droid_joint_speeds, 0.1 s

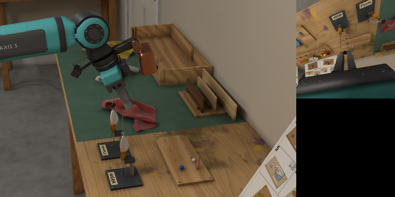R joints -25 -17 104 -6 69 15, 524 192 238, 40 8 -91, -19 98 0, 11. Camera 643 -936 826, -5 89 -45, 100 6 1

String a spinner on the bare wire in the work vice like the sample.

[0.00, 0.00, 0.00, 0.00, 0.00, 0.00, 0.94]
